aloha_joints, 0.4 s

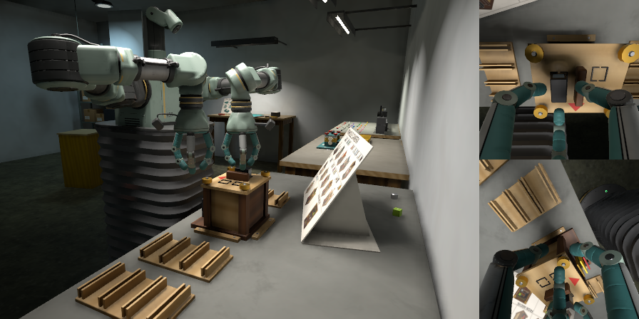R joints 105 62 -99 132 -117 108 95, 363 -279 196, 0 0 -100, -49 87 0, 36, tips 0 -26 146, 23 13 146, -23 14 146. L joints 96 -5 -92 86 -119 106 -3, 433 -128 182, 2 0 -100, 49 -87 1, 47, tips 0 35 147, 25 -15 147, -25 -15 146. Torso joints 416. Base. Camera 809 -923 387, -42 88 -22, 90 44 1
[1.676, -0.092, -1.605, 1.505, -2.076, 1.854, -0.050, 0.33, 0.000, 0.035, 0.147, 0.025, -0.015, 0.147, -0.025, -0.015, 0.146, 1.828, 1.086, -1.722, 2.307, -2.038, 1.878, 1.666, 0.26, 0.000, -0.026, 0.146, 0.023, 0.013, 0.146, -0.023, 0.014, 0.146, 0.416, 0.000, 0.000, 0.000]

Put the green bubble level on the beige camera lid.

[1.680, -0.097, -1.604, 1.464, -2.050, 1.864, -0.093, 0.30, 0.000, 0.029, 0.147, 0.025, -0.015, 0.147, -0.025, -0.015, 0.146, 1.828, 1.084, -1.721, 2.308, -2.038, 1.878, 1.669, 0.26, 0.000, -0.025, 0.146, 0.023, 0.013, 0.146, -0.023, 0.013, 0.146, 0.416, 0.000, 0.000, 0.000]
